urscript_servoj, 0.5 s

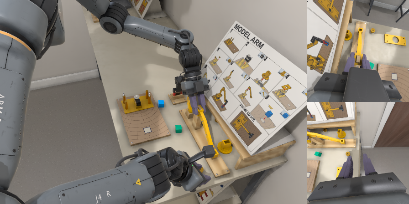R joints -46 71 2 118 -9 -22 -113, 375 -407 156, 63 12 -77, 19 -98 0, 32. L joints 36 -4 -38 49 -59 -30 4, 502 -141 113, 1 -64 -76, -100 -2 0, 22. Torso joints 562. Base. Camera 140 -680 793, 21 67 -71, 95 -30 1
servoj([-0.8075, 1.2464, 0.0268, 2.0601, -0.1520, -0.3924, -1.9720]) # right
rq_move(168) # right
servoj([0.6327, -0.0767, -0.6552, 0.8632, -1.0302, -0.5266, 0.0666]) # left
rq_move(195) # left
set_torso([0.562])
set_base([0.000, 0.000, 0.0000])

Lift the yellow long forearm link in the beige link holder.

servoj([-0.8088, 1.2465, 0.0273, 2.0603, -0.1515, -0.3924, -1.9720]) # right
servoj([0.6203, -0.0577, -0.6212, 1.0308, -1.1266, -0.6194, 0.2256]) # left
rq_move(254) # left
set_base([0.000, 0.000, -0.0001])
